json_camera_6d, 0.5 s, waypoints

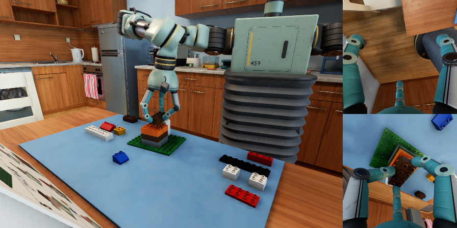R -38 6 596, -12 92 37, -90 -26 36, 47, tips 0 -18 141, 37 11 145, -36 11 145. L 526 -48 288, 0 95 31, -94 -11 32, 142, tips 0 82 147, 71 -41 147, -71 -41 147. Base. Camera 1050, 0 -95 -31
{"right": {"position": [-0.038, 0.006, 0.596], "rotation": [-0.426, 0.287, -0.858, -0.897, -0.260, 0.358], "gripper": 0.047, "thumb": [0.000, -0.018, 0.141], "index": [0.037, 0.011, 0.145], "middle": [-0.036, 0.011, 0.145]}, "left": {"position": [0.526, -0.048, 0.288], "rotation": [-0.336, 0.290, -0.896, -0.942, -0.107, 0.318], "gripper": 0.142, "thumb": [0.000, 0.082, 0.147], "index": [0.071, -0.041, 0.147], "middle": [-0.071, -0.041, 0.147]}, "base": [0.000, 0.000, 0.000]}

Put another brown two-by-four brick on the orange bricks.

{"right": {"position": [-0.037, 0.012, 0.598], "rotation": [-0.468, 0.269, -0.842, -0.874, -0.281, 0.396], "gripper": 0.032, "thumb": [0.000, -0.013, 0.138], "index": [0.000, 0.004, 0.131], "middle": [0.001, 0.004, 0.131]}, "left": {"position": [0.526, -0.048, 0.288], "rotation": [-0.336, 0.289, -0.896, -0.942, -0.108, 0.318], "gripper": 0.142, "thumb": [0.000, 0.082, 0.147], "index": [0.071, -0.041, 0.147], "middle": [-0.071, -0.041, 0.147]}, "base": [0.000, 0.000, 0.000]}
